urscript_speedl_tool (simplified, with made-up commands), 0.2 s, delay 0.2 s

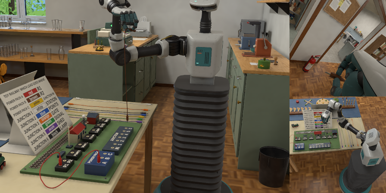R -55 128 1605, 27 92 -30, 60 -40 -70, 1, tips 18 34 107, 19 55 108, 7 46 63, -10 43 56, -22 41 51. Base. Camera 1416, 1 26 96, 100 -2 0

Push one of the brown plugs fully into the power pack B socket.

speedl(in_tool([0.005, -0.003, -0.004, 0.00, 0.00, 0.00]), a=5)
rq_move(254)
set_thumb([0.000, 0.000, 0.000])
set_index([0.000, 0.000, 0.000])
set_middle([0.000, 0.000, 0.000])
set_ring([0.000, 0.000, 0.000])
set_little([0.000, 0.000, 0.000])
set_base([0.140, 0.000, 0.00])
